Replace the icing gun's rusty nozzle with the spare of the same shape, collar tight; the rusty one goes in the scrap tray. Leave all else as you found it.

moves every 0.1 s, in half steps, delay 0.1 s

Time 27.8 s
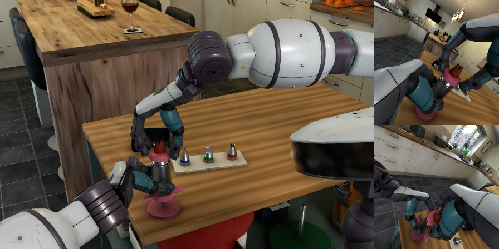C526 R481619469501600500411501546050t521519653i530590655m505589654e618571476 L478639468569547555562500422039t521474653i530415655m506415654e395621321

R497502504500602498500t500499500
R498500502500608498500t500502500i499501500
R500500498500612498500t500503500
R500500498501614496500e386454467
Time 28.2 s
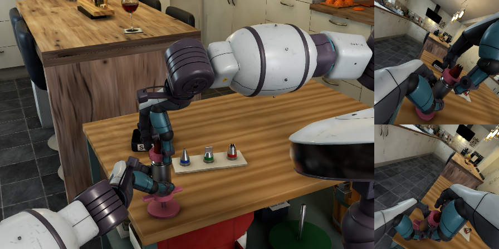C526 R481619469500600498461501592062t521515653i530598654m505598654e603570475 L478639468569547555562500422039t521474653i530415655m506415654e395621321

R500502500501616494500e385438452
R500502500501616494500e393424440
R502500500501616496500e401438441
R502498500501616496500e408456445
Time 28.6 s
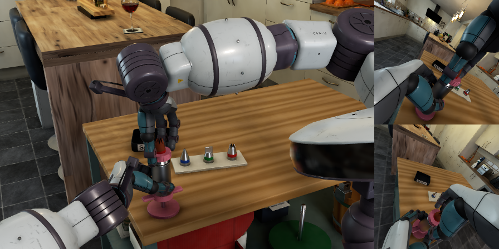C526 R481619469499600498540502591060t521518653i530599655m505598654e582558466 L478639468569547555562500422039t521474653i530415655m506415654e395621321

R502500500501616496500e417458442
R502500500501616496500e426456440
R502498498499616496500e438466448
R502498498498616498500t500502500i500498500m500498500e455486467
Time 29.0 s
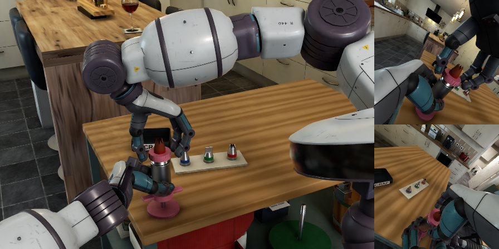C526 R482619469499600499594501533060t521518653i530599655m505598654e566549455 L478639468569547555562500422039t521474653i530415655m506415654e395621321

R502498500498616498500t500505500i500495500m500495500
R502500500498612500500
R502500500498594500500t500504500i500495500m500495500e519530530
R502498500498572500500t500504500i500495500m500495500e526530533
